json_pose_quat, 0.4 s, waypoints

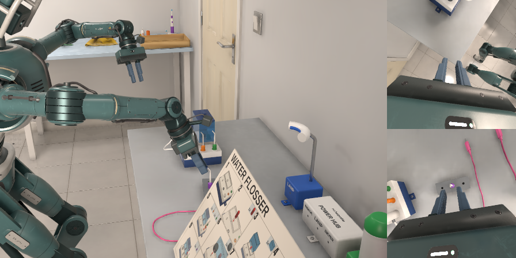R 597 -335 93, 45 -7 -89, -16 -99 0, 25. L 462 221 208, 16 -42 -89, -93 -36 0, 21. Base. Camera 349 -1408 696, 19 90 -40, 98 -21 -1
{"right": {"position": [0.597, -0.335, 0.093], "rotation": [0.016, 0.969, -0.076, 0.233], "gripper": 0.025}, "left": {"position": [0.462, 0.221, 0.208], "rotation": [0.133, 0.801, -0.551, 0.190], "gripper": 0.021}, "base": [0.000, 0.000, 0.000]}

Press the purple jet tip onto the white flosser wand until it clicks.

{"right": {"position": [0.599, -0.335, 0.088], "rotation": [0.015, 0.970, -0.074, 0.233]}, "left": {"position": [0.461, 0.221, 0.208]}}
